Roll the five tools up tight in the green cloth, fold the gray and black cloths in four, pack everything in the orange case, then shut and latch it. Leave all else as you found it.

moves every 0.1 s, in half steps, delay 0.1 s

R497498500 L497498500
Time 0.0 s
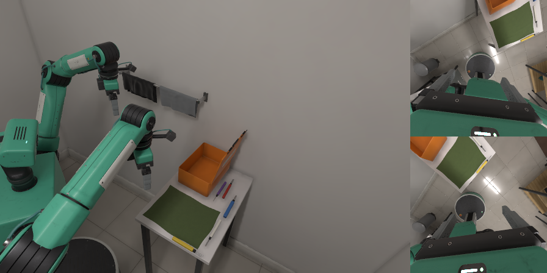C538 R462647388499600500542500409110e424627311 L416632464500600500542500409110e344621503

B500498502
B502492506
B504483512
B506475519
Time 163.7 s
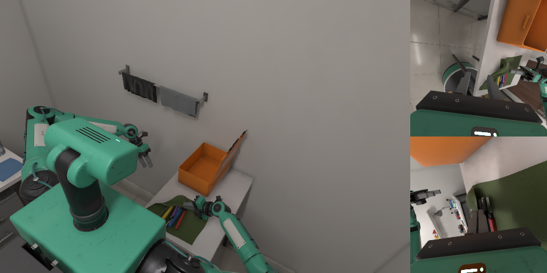C538 R497756440422547542541588478002e576718332 L444732482544587476576450459039e339654460

R500498497500500500504
hold
hold
hold
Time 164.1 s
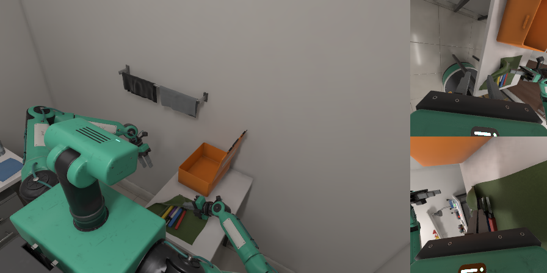C538 R497756440422547542541588478002e576718332 L444732482544587476576450459039e339654460

hold
R500488503496500490500 L495500479501500501497
R499476504493500482500 L489502459503500506495
R497470506490502479500 L486502454503500506500
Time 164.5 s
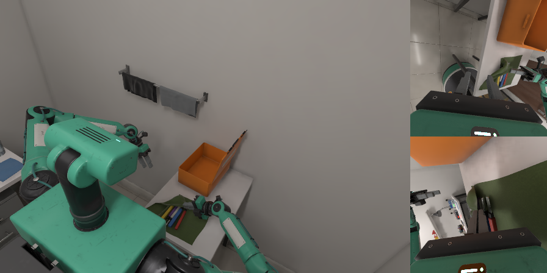C538 R497755440423549541543587476002e577717334 L444733480543587477577451459037e339654459

R497472506490502479500 L488502452504500504500
R496478510491500483500e508464544 L492502453506500506500e493490496
R492482511491498486500 L495502453506500506500e499486499
R493484513491500486500 L498502453506498506500
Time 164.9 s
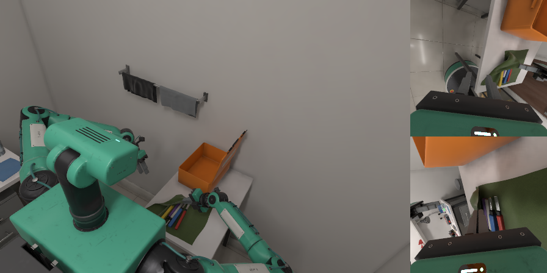C538 R496749442432563537555578470002e580708342 L441734470540590480579456457034e336653457

R493484513494500486500 L496504455509498505497
R492486511494500486500 L495504453509498505500
R492484511493500485500 L496502452507498504500
R493484513493500485500 L498502453507498504500
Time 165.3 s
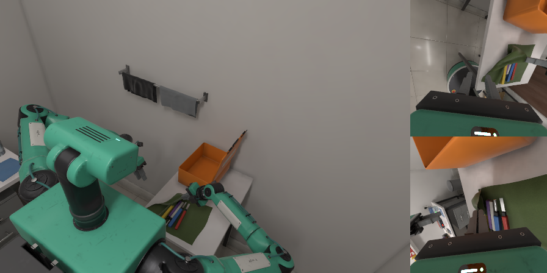C538 R494746446439572533563570466002e579703350 L440735460536592486581462456031e335651456

R493484513493500487500 L498502453506500506500
R493486513493500487500 L496502452507500507500
R492486514494500486500 L498502453509498505500e514490508
R490492516493500485500 L506504459509498505500
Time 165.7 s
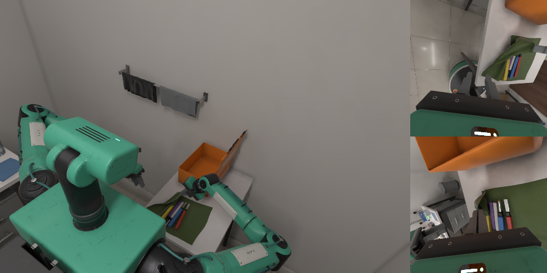C538 R493743449447580529570561462002e577698359 L440736451532594491583467455031e335651457

R485498516491500483500 L518506464509498505497
R482502519491500483500 L525508466509500505500
R483502520491500483500 L526508467510500504500
R483502517491500483500 L523508467510498504500
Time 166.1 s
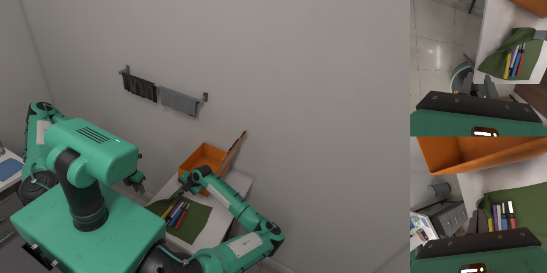C538 R490743453457587523577549459002e573694369 L443737443529596498585474454028e344650461

R483502517491502483500 L522508466510498504500
R483502517491502483500 L525508466509500505500
R483502517493500482500 L526506467510500507500
R483502517493500482500 L525506466511498505500e575504522
